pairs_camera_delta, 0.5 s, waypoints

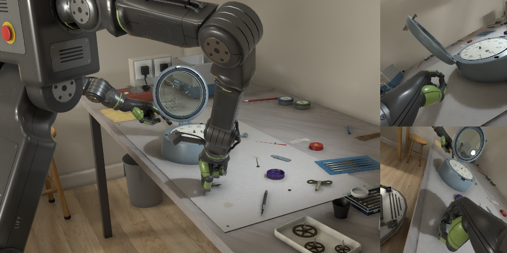R 39 161 1219, -6 95 32, -3 -32 95, 1, tips 17 35 106, 18 57 108, 7 44 68, -10 42 60, -21 40 55. L -127 13 1583, 40 89 22, -87 44 -23, 0, tips 33 -78 94, 29 -110 122, 5 -40 64, -10 -38 59, -22 -37 54. Base. Camera 554, -4 -94 -33

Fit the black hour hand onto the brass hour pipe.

R: position x=+15 y=-3 z=+6 rotation rx=+0.0 ry=+0.1 rz=+0.3 grip=-1 thumb thumb_x=+0 thumb_y=+2 thumb_z=-1 index index_x=+1 index_y=-2 index_z=-2 middle middle_x=+0 middle_y=+0 middle_z=+0 ring ring_x=+0 ring_y=-1 ring_z=+1 little little_x=+0 little_y=-1 little_z=+1 | L: position x=+0 y=+0 z=+0 thumb thumb_x=+0 thumb_y=+0 thumb_z=+0 index index_x=+0 index_y=+1 index_z=+0 middle middle_x=+0 middle_y=+1 middle_z=+1 ring ring_x=+0 ring_y=+0 ring_z=+0 little little_x=+1 little_y=+0 little_z=+1 | base forward=+0 left=+0 turn_left=+0.0
